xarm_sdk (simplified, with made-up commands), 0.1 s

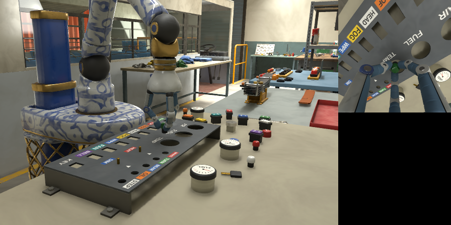R 461 -175 94, 0 0 -100, 94 34 0, 16, tips 0 -15 146, 14 8 146, -15 9 146. Base. Camera 847 -855 322, -46 85 -24, 88 48 1
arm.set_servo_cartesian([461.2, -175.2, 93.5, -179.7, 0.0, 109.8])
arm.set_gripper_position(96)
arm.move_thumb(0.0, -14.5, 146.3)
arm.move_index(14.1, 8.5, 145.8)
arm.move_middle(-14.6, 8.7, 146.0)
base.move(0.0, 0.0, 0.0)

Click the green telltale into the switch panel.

arm.set_servo_cartesian([484.2, -235.5, 92.1, -179.5, 0.4, 107.4])
arm.set_gripper_position(6)
arm.move_thumb(0.0, -7.3, 143.0)
arm.move_index(4.8, 2.7, 140.9)
arm.move_middle(-5.3, 3.4, 141.2)
base.move(-0.1, -0.1, 0.0)
